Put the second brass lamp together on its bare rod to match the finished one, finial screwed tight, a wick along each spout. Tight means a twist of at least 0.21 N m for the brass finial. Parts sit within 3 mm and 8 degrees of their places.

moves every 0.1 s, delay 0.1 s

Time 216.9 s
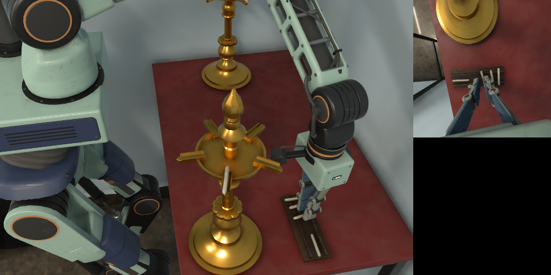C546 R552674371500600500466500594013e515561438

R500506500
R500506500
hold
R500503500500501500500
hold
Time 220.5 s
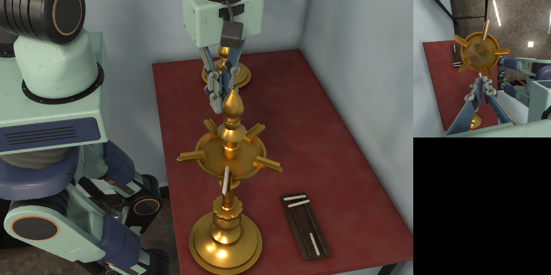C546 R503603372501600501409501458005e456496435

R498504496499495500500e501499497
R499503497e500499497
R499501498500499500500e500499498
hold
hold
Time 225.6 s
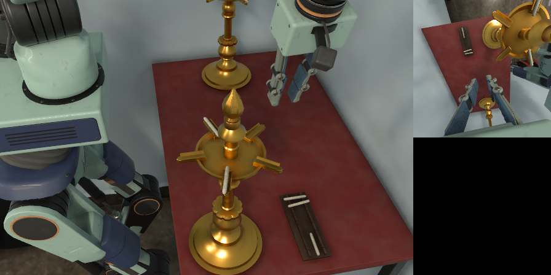C546 R540612386494598519403498475045e466504362

R516548499488498495500e528511507
R514549496491498496500
R513550492494498497500
R512550490496498497500
R510551489e526525494
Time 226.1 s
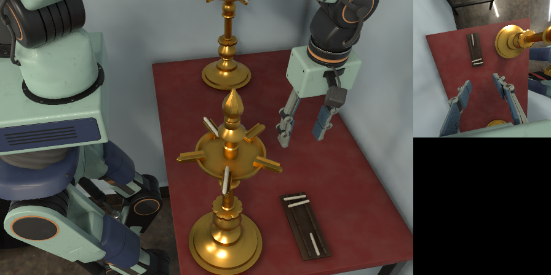C546 R547637385497600505404498472060e484514362

R508550488498499497500e524526493
R506550487497499498500e523527496
R505545488497499498500e521525499
R503535491
R501521495
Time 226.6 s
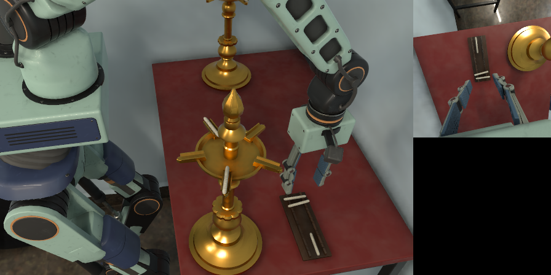C546 R551665378499600501404499471060e496529360

R500511497
R501505499
R500502499
hold
R500500500
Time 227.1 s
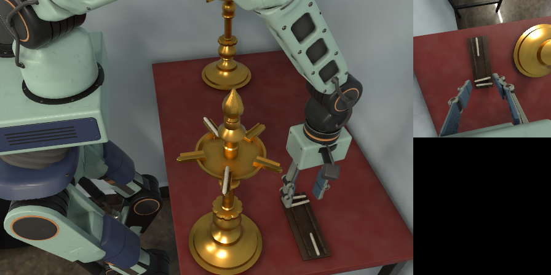C546 R551669378500600500404500471060e498531360

hold
hold
hold
R500508500
R500515500
R500515501
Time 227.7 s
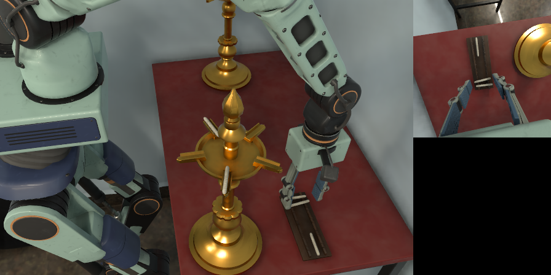C546 R551673378500600500404500471060e499533360

R500511500
hold
R500502500
hold
hold
R500500500499500500484
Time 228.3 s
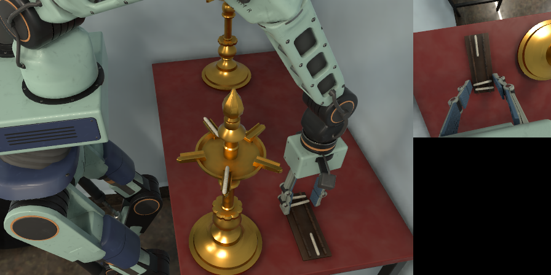C546 R551675378500600500404500471060e501535361

hold
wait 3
R500500500500500500494
hold
hold
R501494496
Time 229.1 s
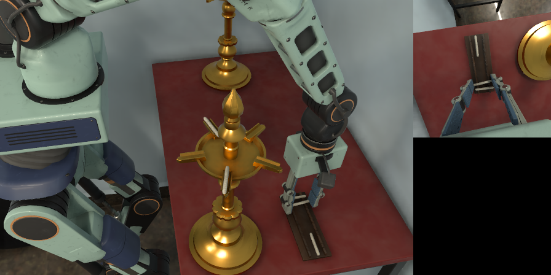C546 R551675378500600499404500471049e501534361

R502491492
R501498492
R501507494501500500514
R500507497500500500511
hold
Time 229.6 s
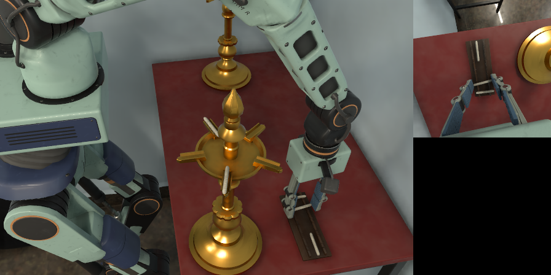C546 R551675375500600500404500471060e500535359

hold
hold
hold
R500489501498493499500e495493500
R500479503496485498500
R498480506493478496500
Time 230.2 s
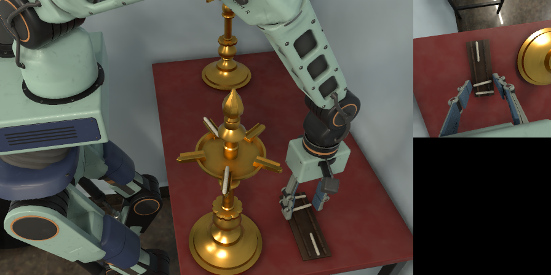C546 R551670375502600497408500460060e498531360

R497487508491474495460
R497490510492471495460
R498490511494469495460e495483516
R497492512497468497463e493489504
R497495511499468499500e492495493
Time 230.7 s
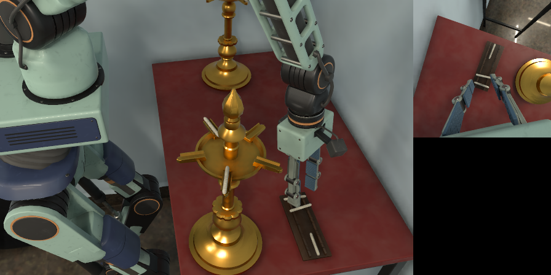C546 R550665381516598489443500418028e496521370

R498497509501468502500e491502481
R498499507501468504500e492510471
R498501505502471508500
R499502504502474510500
R499505503501478510500
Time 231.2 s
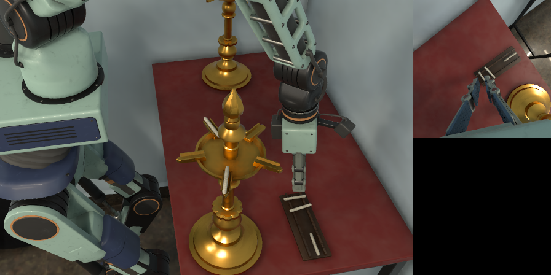C546 R549664384511599499491500400016e493528356

R499508502500483508500
R500511501500487505500
R500510500500492503500
R499506500500496501500
R500502500
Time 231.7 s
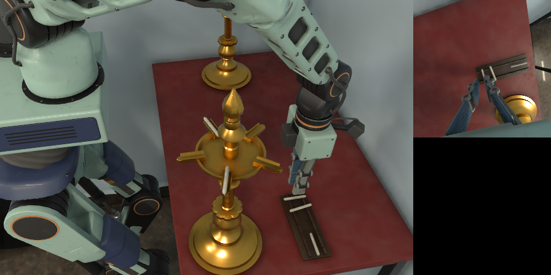C546 R549668385500600500516500401016e496535353

hold
hold
hold
hold
R502510497
R503518495
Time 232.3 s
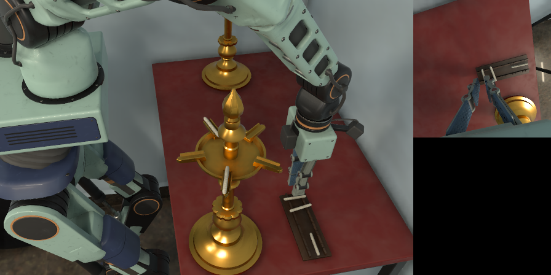C546 R549671384500600500517500401016e496536353

R503518497e506514498
R501512499e504510498
R500506500
R500502500
hold
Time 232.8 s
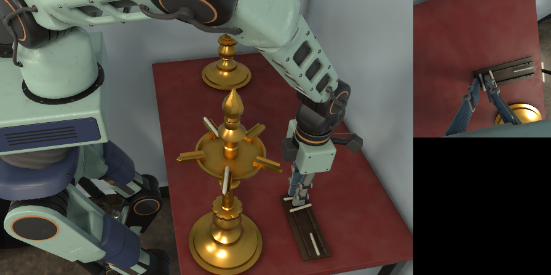C546 R550676383500600500517500401016e499541352

hold
R500500500500500500484
hold
hold
hold
hold
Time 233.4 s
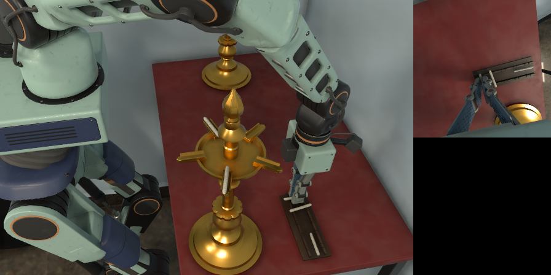C546 R550676383500600500517500401005e499541352

hold
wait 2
R500496500
R500491500
R499478499500505501500
R499465497499511502500
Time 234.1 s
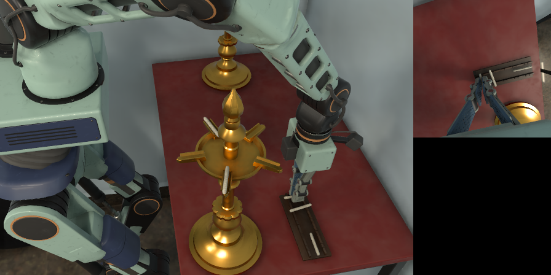C546 R550671383500600500514500401005e497537353

R498455494500514502500e480473499
R495452491500515502500e476472497
R492451487500514501500e472470497
R491452485500512501500
R489454483501509501500
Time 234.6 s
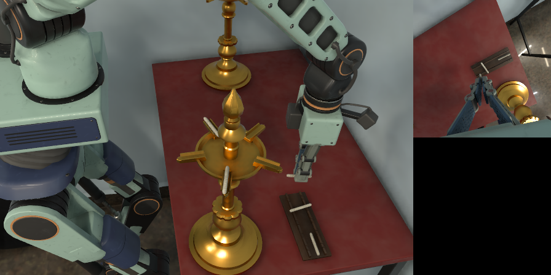C546 R546646378499600500489500401005e483521353

R488454482501508500500
R488455482500507500500e466476503
R488455481500507500500e467478504
R488455480500508500500e468478507
R488455480500508500500e469479510
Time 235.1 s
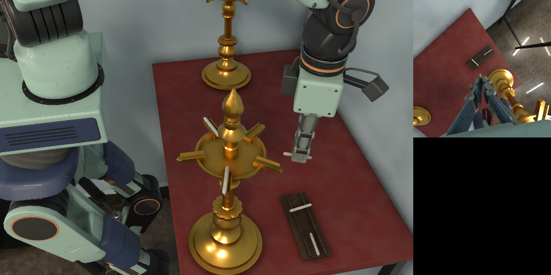C546 R540620367500600500474500403004e464507356

R485458479500508500500e469481512
R480462475500509500500e468482513
R475471472500508500500e469485512
R473483473500506501500e473489509
R478496479500505501500
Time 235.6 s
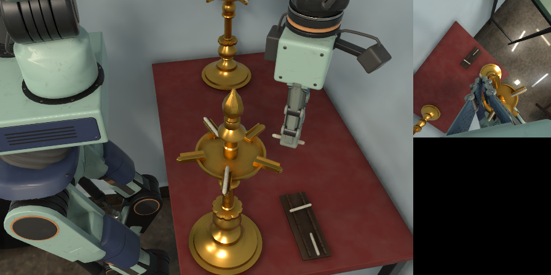C546 R528603354501600500460500408005e447497363

R487504488500504501500
R494505494
R497503496500501500500
R498502498500501500500
hold
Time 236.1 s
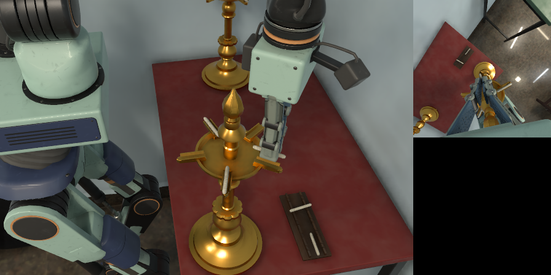C546 R524604350500600500456500410005e445497363

hold
hold
R501505500
R502510501
R501511501
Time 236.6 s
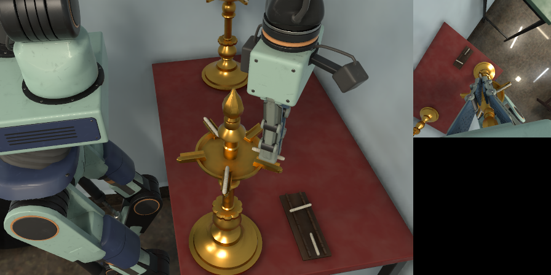C546 R524607351500600500456500410005e446498362

R500508500500500500514
R500504500500500499507
hold
hold
hold
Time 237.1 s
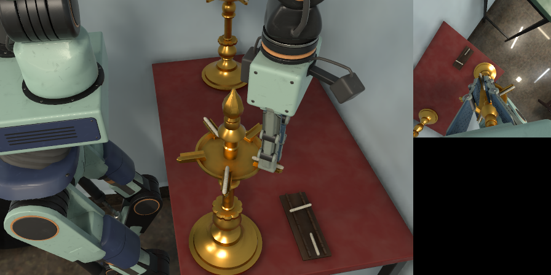C546 R524609351501600500456500410013e447498361

hold
R507485503499495498503
R513472508497490494500
R514477522496483488500e481486524
R512493534496477484500e476487524
R514508539497476484500e483493513
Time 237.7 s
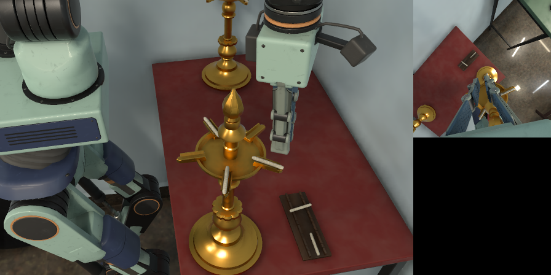C546 R530601360517599497479500402016e440493370

R519519539498477486500e496502495
R522531534500482492500e517510480
R523540528501488498500e537514478
R522545523501494502500e549517482
R520546520500498505500e554520487
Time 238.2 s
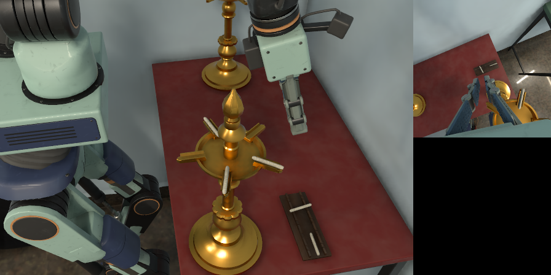C546 R541618376528596502508500400016e452498363

R518547517499500507500e556525491
R518550515499501508500
R518553513499502509500
R516552510499502510500
R514553507499500510500
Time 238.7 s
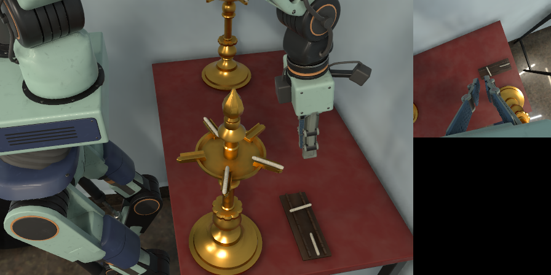C546 R551645384512599502506501400016e483516359

R511552502498498509500e543545497
R503545492498493507500
R495534481499487504500
R491523480499487502500
R492515486500491500500
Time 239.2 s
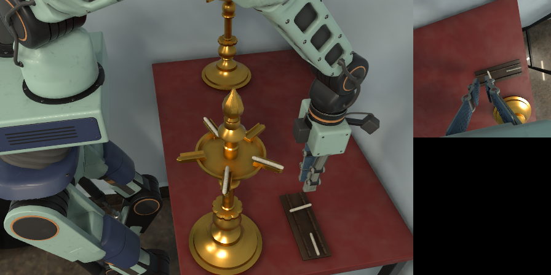C546 R552666380499600500520500402016e496534354

R496507494500495499500
R498503497
hold
hold
R500507497500499500500
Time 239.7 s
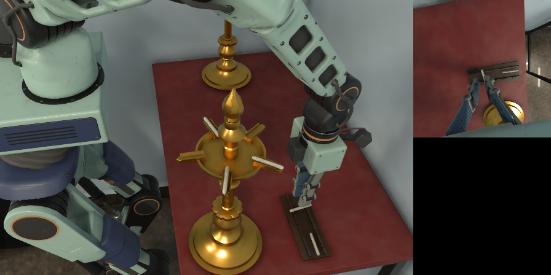C546 R551669378500600500526500403016e495534353

R501515495500498500500
R501516496
R500511499
R500505500
R500502500
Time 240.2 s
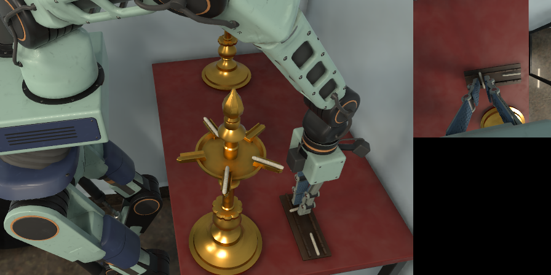C546 R551675376500600500528500404016e497539352

hold
hold
R500500500500500500484
hold
hold
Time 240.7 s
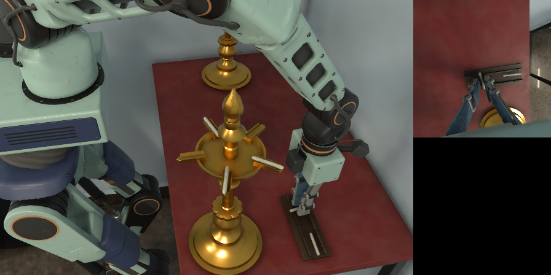C546 R551675376500600500528500404005e497539352

hold
hold
hold
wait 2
R500496500
R501491501
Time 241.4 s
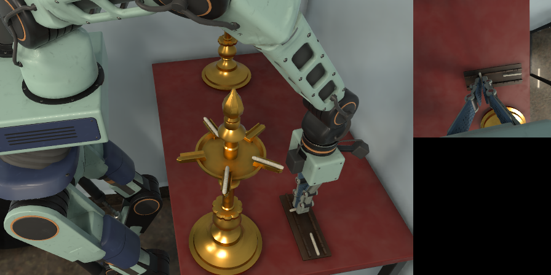C546 R551674376500600500528500404005e497538352

R505479503499502503500e497493502
R508467506498504505500e497490505
R507456507498504506500
R503451505499501505500
R496451500500496503500
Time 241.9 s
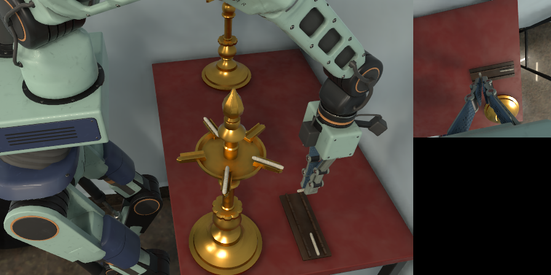C546 R553653379493600498525500403005e494530356

R491451496501492501500e475472498
R487451494501490499500e469472495
R485453493501489499500
R484453492501488498500
R484453492502487498500
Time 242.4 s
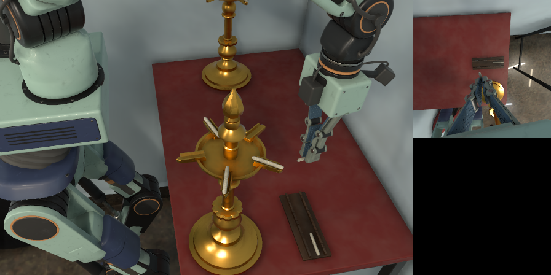C546 R547629376496600498541499409005e477514355

R483454492502487498500e462477499
R480454492502488499500e460479501
R474458491502488499500e458479504
R469465491501487499500e456480507
R463475491501487500500e456483508
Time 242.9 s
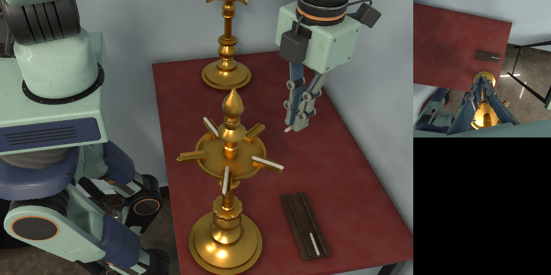C546 R534606371501600500562499421005e454501358

R460487492501489501500e460488508
R470498493501492501500
R483505496500495501500
R492506498500496501500
R495504499
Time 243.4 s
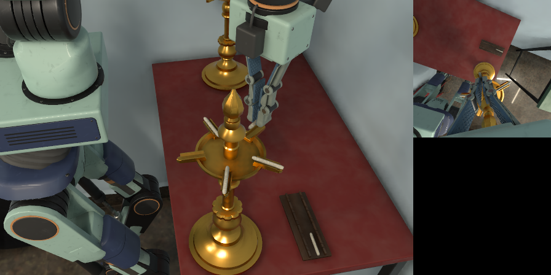C546 R521604369500600500572500431005e441498360

hold
hold
hold
R500506500
R501511500
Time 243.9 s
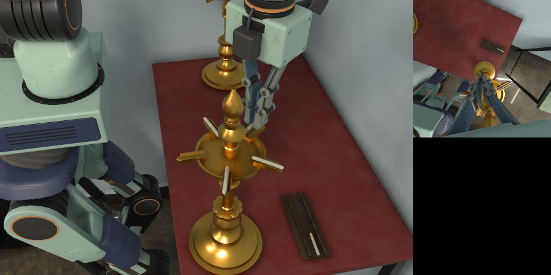C546 R520605368500600500572500431005e441498360

R501511501
R500508500500500500514
R500504500500500500507
hold
hold
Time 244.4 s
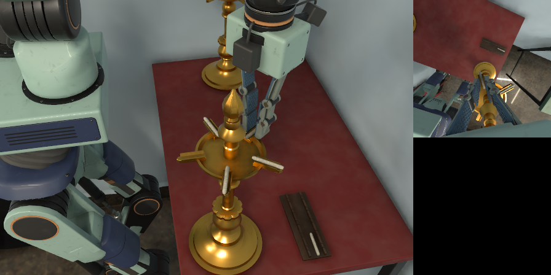C546 R521609369500600501572500431013e443499359

hold
hold
R513492508500503499500
R526486515501506498500
R536498519502507498500
R541517517503508497540e538516488
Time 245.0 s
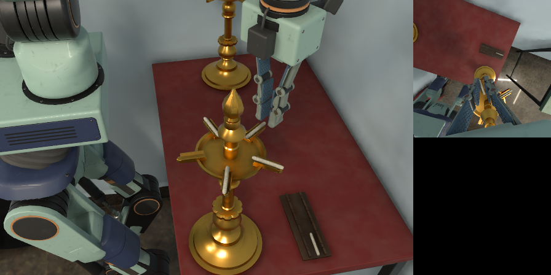C546 R532607375502600502566500425013e450500359

R542531513503509497540e542521486
R539537509502511497540e542523489
R534541502500511498539
R529545496499512500500
R525547491498512502500
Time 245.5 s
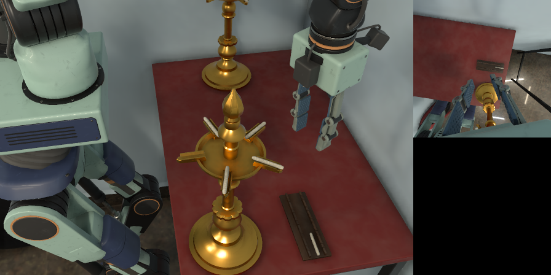C546 R550626377504600504551501414060e473513353

R522548487497512503500
R519548485497512504500e537534498
R516548483497511505500e534537497
R512549479497511504500e527536496
R506547475498511502500e518532493
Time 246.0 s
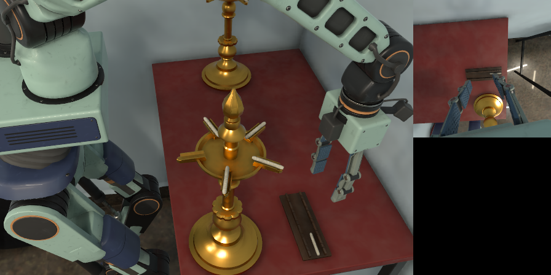C546 R560655367494600499529501404060e493532352

R494540471499510498500e502520487
R485534469500509495500
R486524478501506495500
R491517489501503497500
R496510496
